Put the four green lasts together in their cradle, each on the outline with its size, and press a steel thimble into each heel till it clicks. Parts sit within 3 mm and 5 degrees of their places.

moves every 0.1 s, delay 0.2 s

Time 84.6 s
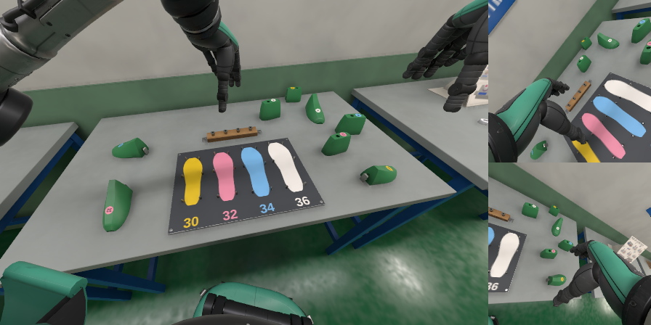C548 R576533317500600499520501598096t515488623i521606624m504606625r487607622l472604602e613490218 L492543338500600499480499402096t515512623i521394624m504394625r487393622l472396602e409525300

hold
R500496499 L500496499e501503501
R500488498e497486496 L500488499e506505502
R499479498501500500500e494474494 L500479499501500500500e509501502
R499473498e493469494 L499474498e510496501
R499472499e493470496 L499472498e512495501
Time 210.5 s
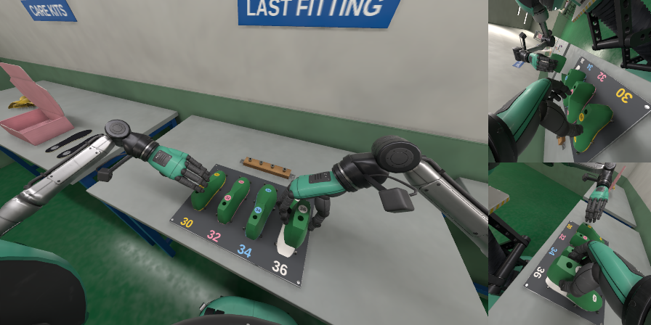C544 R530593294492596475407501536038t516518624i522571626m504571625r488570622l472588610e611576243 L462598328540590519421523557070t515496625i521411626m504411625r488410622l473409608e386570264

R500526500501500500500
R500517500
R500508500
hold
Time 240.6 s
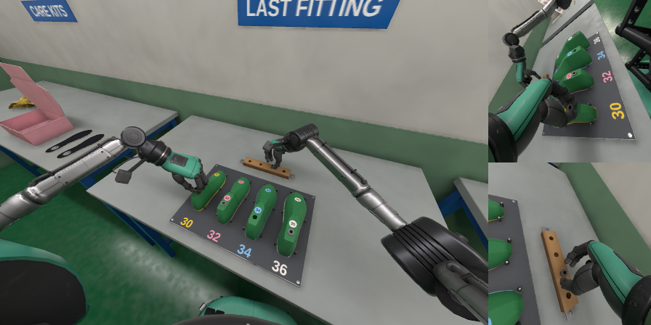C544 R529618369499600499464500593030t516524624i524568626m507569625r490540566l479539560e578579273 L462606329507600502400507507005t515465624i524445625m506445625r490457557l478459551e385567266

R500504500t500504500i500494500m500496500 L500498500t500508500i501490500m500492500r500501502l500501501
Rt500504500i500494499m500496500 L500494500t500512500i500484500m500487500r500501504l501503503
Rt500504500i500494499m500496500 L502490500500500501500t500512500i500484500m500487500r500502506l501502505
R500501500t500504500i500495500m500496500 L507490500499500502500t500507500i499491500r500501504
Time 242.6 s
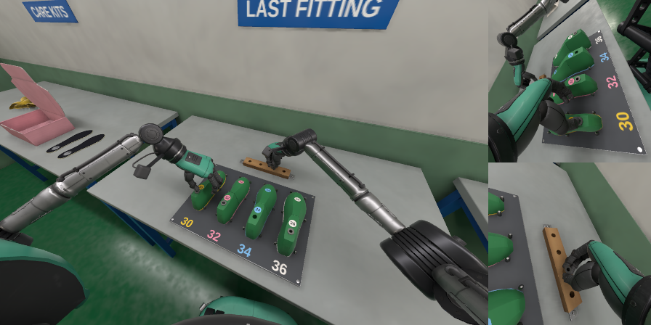C544 R529621369500600500464500593003t514536623i523556625m506551624r490540561l479540554e578580273 L469606329499600501400499507038t514480624i523426625m506427625r490460566l478461559e391571273

hold
R500501502
Ri499492497r499501499l500501499 Lt502499501
R500502502
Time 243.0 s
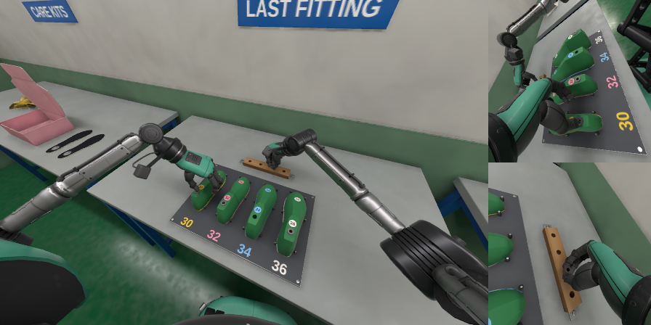C544 R529621369500600500464500593003t514536624i523556625m506551623r490541557l479540552e578580273 L469606329499600501400499507038t514480624i523426625m506427625r490460566l478461559e391571273

hold
Rr500501499l500501499 L499511500
R500501502 L499510501
R500497502 L499502501
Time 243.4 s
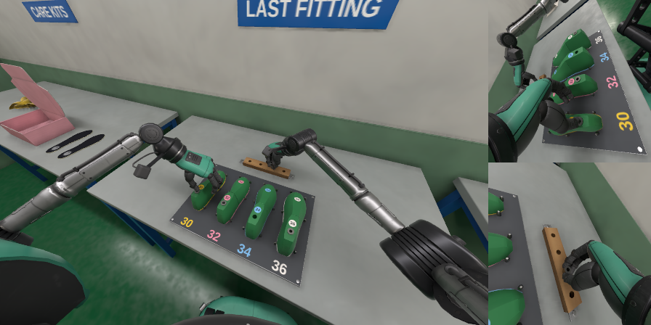C544 R529621369500600500464500593003t515536624i524555625m506551623r490542557l478541551e578580273 L469606329499600501400499507038t514480625i523426625m506427625r490460566l478461559e391571274

R500491501 L499491501
R499480497500499500500 L500485501t502499500
R496469490500496500500 L500483501t500500499
R492462476500491500500e516494498 L500486510499500499500
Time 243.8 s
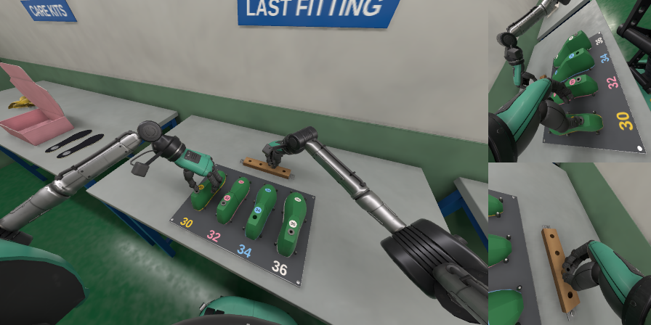C544 R529619368500600500464500593002t514536624i524555625m506551623r490542556l478542550e578580272 L469603329500600500400500507037t516479625i523426625m506427625r490460566l478461559e391570273

R487461461501486500500e521496492 L499487523499499499500
R483467449501482500500e523501486 L499492541499498499500t499501500
R480473442501479500500 L498497553499497499500
R479485438500477500500 L499501549499497500500
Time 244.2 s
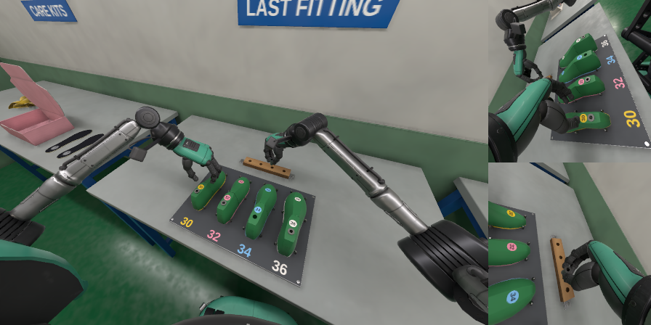C544 R525603357500600502451498587002t514536624i524555625m506550623r490542556l478542550e584578271 L469598335501600499400501506037t516479624i523426625m506427625r490460566l478461559e393571277

R479493438500477501500 L499500536500498500500
R479498437500477501500 L499500519
R479499437501478501500 L499500506501499500500
R480500441501479501500
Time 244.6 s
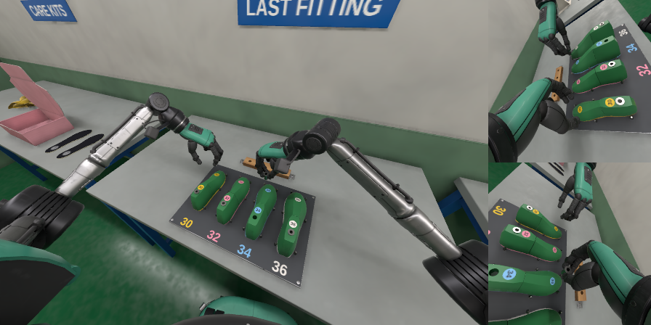C544 R516597332499600504427496568002t514536624i524555625m506550623r490542556l478542550e592580263 L469598353502600497400502503038t515480624i523426625m506427625r490460566l478461559e404571288

R482501447500481501500
R487503461499486501500
R492505477499491500500
R496507489499495500500
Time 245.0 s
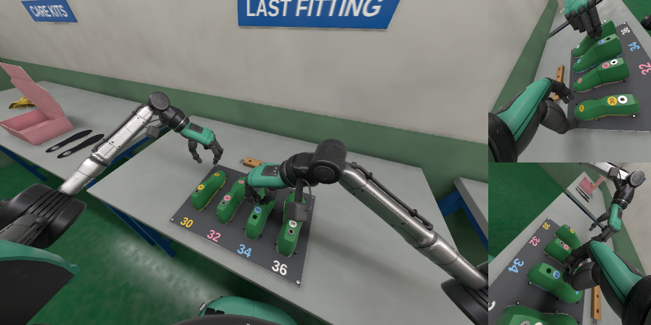C544 R509597310496600505411494545002t514536624i524555625m506550623r490542556l478542550e596583256 L469598354502600498400502502038t515480624i523426625m506427625r490460566l478461559e405571289

R498507496
R500505499t503508498i498492497r500501500
hold
R500501500
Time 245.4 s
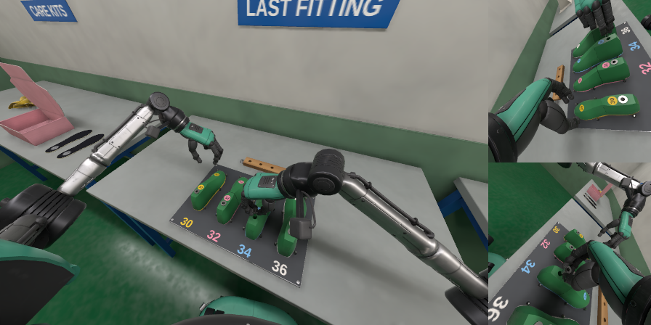C544 R507600305496600504408495539002t514536624i524555625m506550623r490542556l478542550e597584254 L469598354502600498400502502038t515480624i523426625m506427625r490460566l478461559e405571289

hold
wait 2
R500499499
R499498499
hold
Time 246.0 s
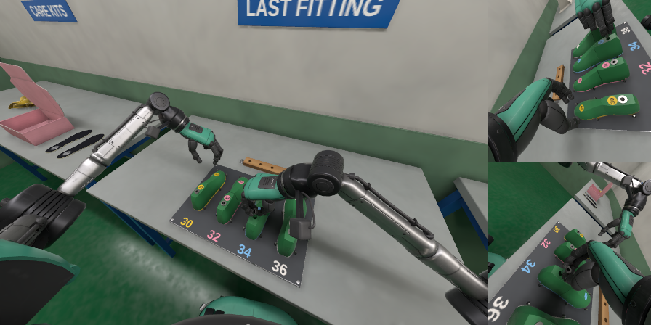C544 R507600305496600504408494539002t515536624i524555625m506550623r490543556l478542550e597584254 L469598354502600498400502502038t515480624i523426625m506427625r490460566l478461559e405571289

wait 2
R501501500
R502502499
R502503499
R501504499
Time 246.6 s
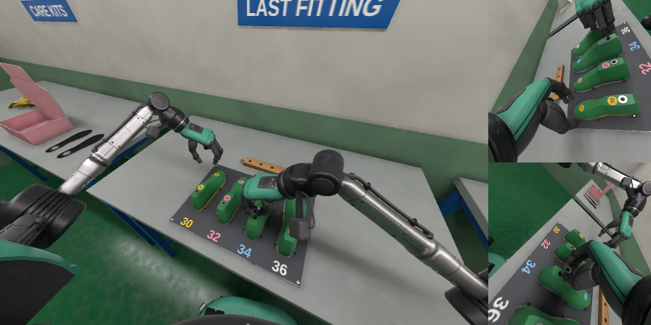C544 R507600305496600504408494539002t515536624i524555625m506550623r490543556l478542550e597584254 L469598354502600498400502502038t515480624i523426625m506427625r490460566l478461559e405571289

R500506500
R500507500
R500506500
R500505500
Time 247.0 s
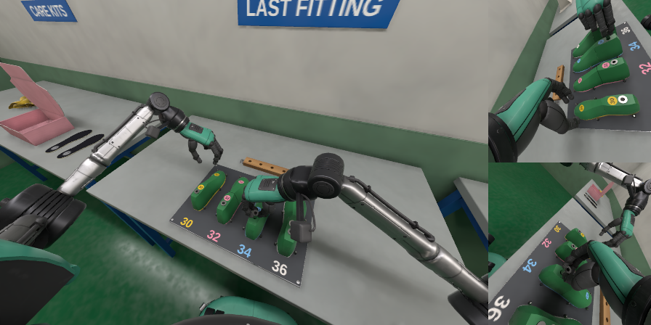C544 R507601305496600504408494539002t515536624i524555625m506550623r490543556l478542550e597585253 L469598354502600498400502502038t515480624i523426625m506427625r490460566l478461559e405571289

R500504501
Rt503508498i497491497
R500500500
hold
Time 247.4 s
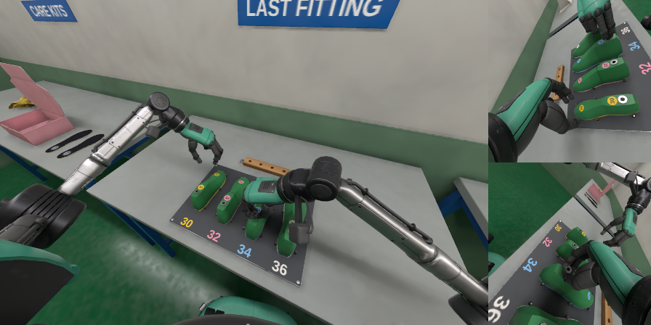C544 R507603305496600504408494539002t515536624i525555625m506550623r490543556l478542550e597585252 L469598354502600498400502502038t515480624i523426625m506427625r490460566l478461559e405571289

hold
hold
hold
hold
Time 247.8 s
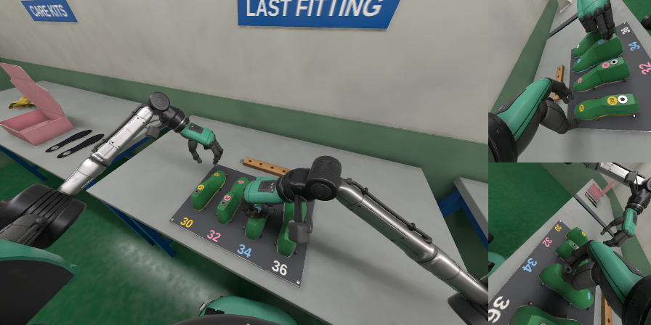C544 R507603305496600504408494539002t515536624i524555625m506550623r490543556l478542550e597585252 L469598354502600498400502502038t515480624i523426625m506427625r490460566l478461559e405571289

R501501500
Rt501504499i499496499
R501502500t500499500i500501500
Rm500501500
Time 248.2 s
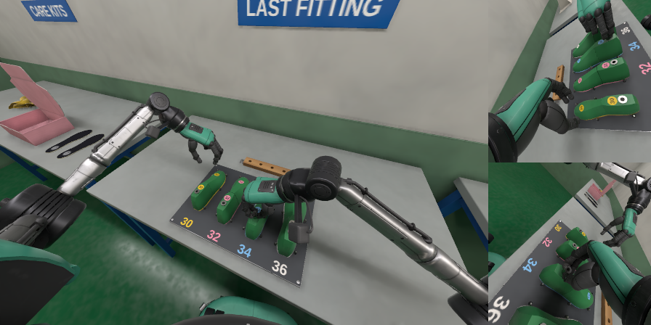C544 R507603305496600504408494539002t515536624i523555625m506550623r490543556l478542550e597585252 L469598354502600498400502502038t515480624i523426625m506427625r490460566l478461559e405571289

Rt500498500i500501500m500502500
Rt500498500i500502500m500503500
R500499499t500496500i500503500m500504501
R499495499t500491500i500510499m500513501r500500503l500499501
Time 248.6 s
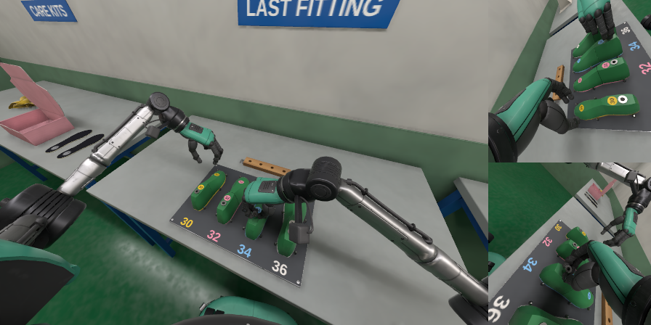C544 R507604305496600504408494539005t515534624i524558626m506551623r490543556l478542550e597585252 L469598354502600498400502502038t515480624i523426625m506427625r490460566l478461559e405571289

R498492500t500486500i500514499m500517501r500499504l501498505
R494492503499500499500t500490500i500512500m500517501r500496505l500498504
R490494506498500498500m500510501r500498506l501498506
R486498507497500498500r500500504
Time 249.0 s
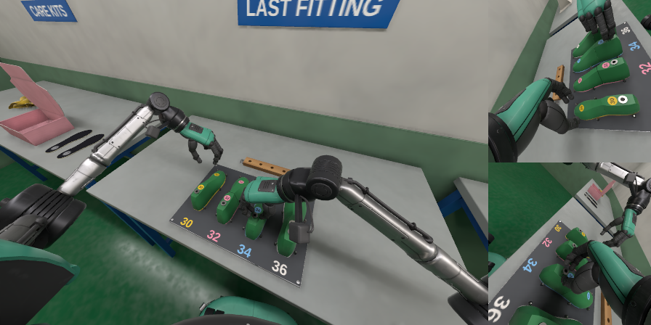C544 R507602305496600504408494539024t515526624i524567625m506563624r490543558l478541552e597585253 L469598354502600498400502502038t515480624i523426625m506427625r490460566l478461559e405571289

R486500507497500498500r500501503l501500504
R490503505498500498500r500500502l500500502
R495505502
R499507500r500499501l500500501
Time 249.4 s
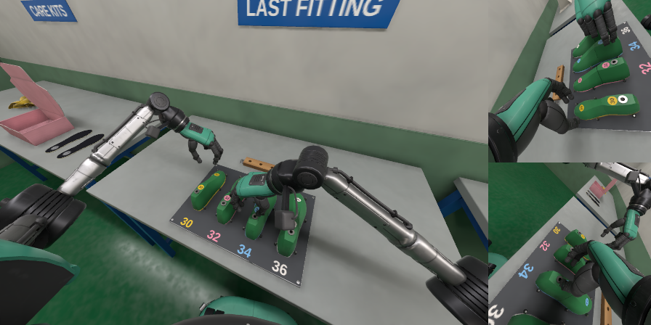C544 R502601308498600500408498539038t515520624i524573625m506573625r490541564l479539558e592585259 L469598354502600498400502502038t515480624i523426625m506427625r490460566l478461559e405571289

R500506500
R500506500
R500507500
R500510500
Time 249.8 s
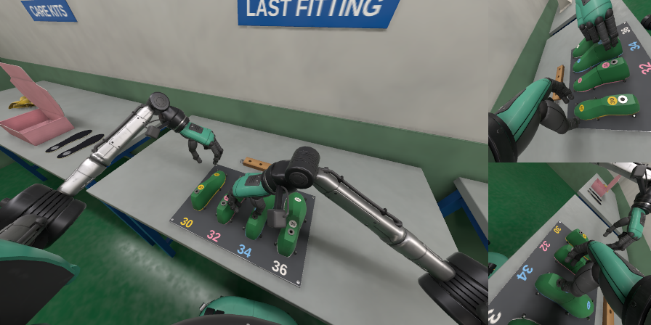C544 R501603308500600500408500539038t515520624i524573625m506573625r490540566l479539560e590585260 L469598354502600498400502502038t515480624i523426625m506427625r490460566l478461559e404571289

R501512500t501501501
hold
hold
Rt502500501
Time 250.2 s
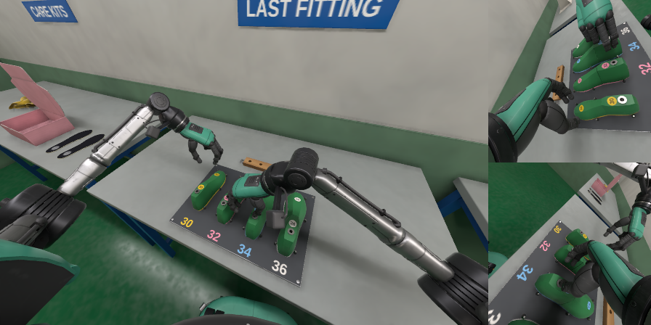C544 R501604309500600500408500539038t514520624i524573625m506573625r490540566l479539560e590585260 L469598354502600498400502502038t515480624i523426625m506427625r490460566l478461559e405571289

hold
R501508501t502500501
R501494501
R501479500t502500501
R500477500t501499500
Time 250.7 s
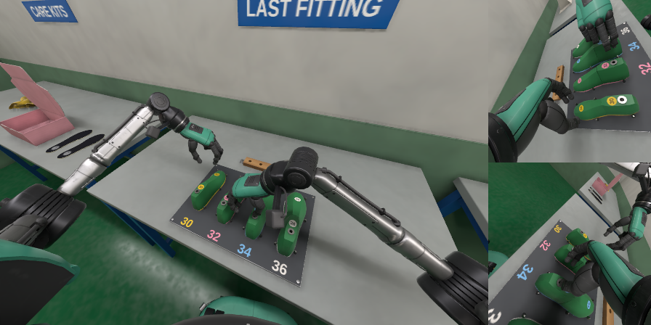C544 R501604309501600500408501539037t514521624i524573625m506573625r490540566l479539560e590585260 L469598354502600498400502502038t515480624i523426625m506427625r490460566l478461559e405571289

Rt500500499
hold
Rt499500500
R501499500t499497500i500503500m500503500 L499499501t500503500i500497500m500496500
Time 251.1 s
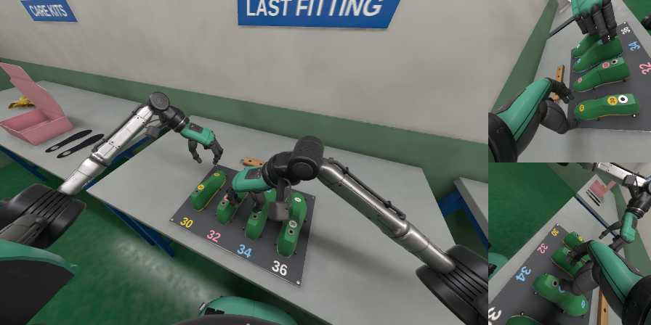C544 R501598308500600500408500539037t516521624i524573625m506573625r490540566l479539560e590583262 L469598354502600498400502502038t515480624i523426625m506427625r490460566l478461559e405571289

R508496497t499491500i500508500m500509500 L492496504t500509500i500492500m500490500
R517492492t500486500i500513500m500514500 L483492508t500514500i500487500m500486500
R532486485t500483500i500516500m500517500 L468485514t500517500i500484500m500483500
R544481479t500486500i500514500m500513500 L456479520t500513500i500487500
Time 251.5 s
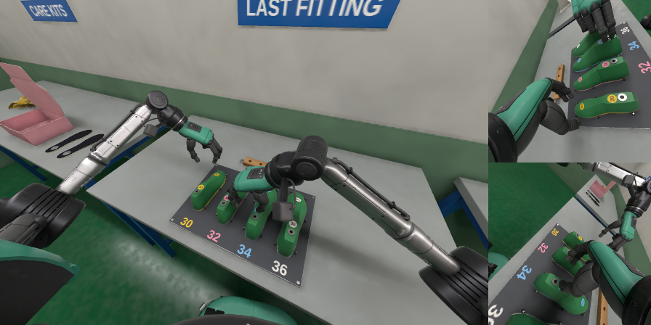C544 R503597307500600500408500539048t515515624i524578626m506578625r490540566l479539560e591583261 L466597355502600498400502502049t515485624i523421625m506421625r490460566l478461559e404571289

R551478477t500492500i500508500 L449476523m500493500
R550478477 L451476523
R540482482 L461481518t500501500
R526489488 L474488512
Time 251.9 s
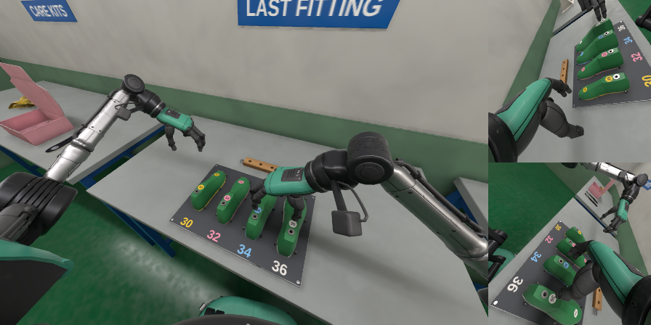C544 R521589299499600501408499540079t515500624i524594626m506593625r490540566l479539560e604579251 L448589363502600498400502502079t515500624i524406625m506406625r490460566l478461559e403565291

R513495494 L487495505
L496498502
hold
hold
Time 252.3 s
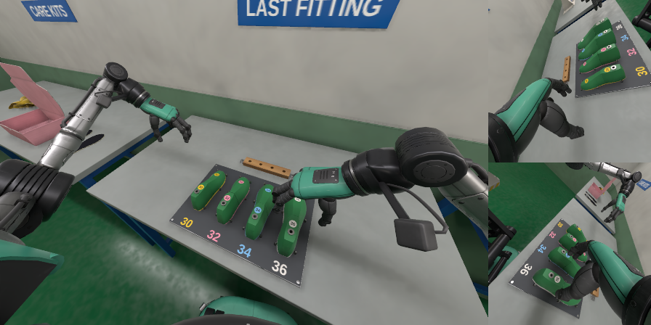C544 R530584295499600500408499539080t515499624i524594626m506594625r490540566l479539560e613574242 L439584368502600498400502502080t515501624i524406625m506406625r490460566l478461559e404560295

hold
hold
hold
hold
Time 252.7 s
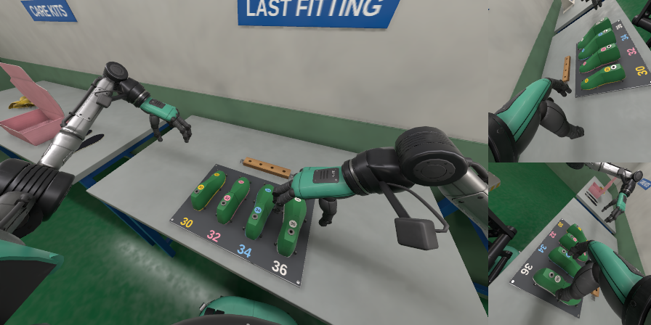C544 R530585295499600500408500539080t515499624i524594626m506594625r490540566l479539560e613574242 L439584368502600498400502502080t515501624i523406625m506406625r490460566l478461559e404560295

hold
hold
hold
hold
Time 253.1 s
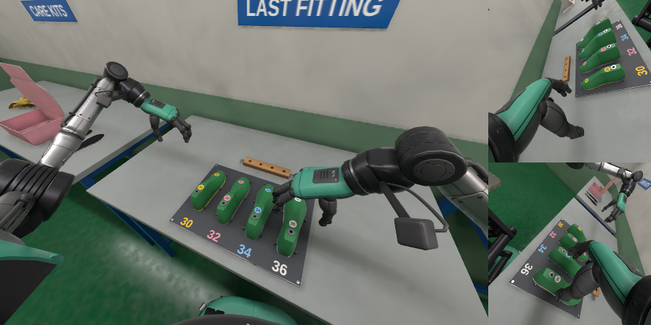C544 R530585295500600500408500539080t515499624i524594626m506594625r490540566l479539560e613574242 L439584368502600498400502502080t515501624i523406625m506406625r490460566l478461559e404560295

done
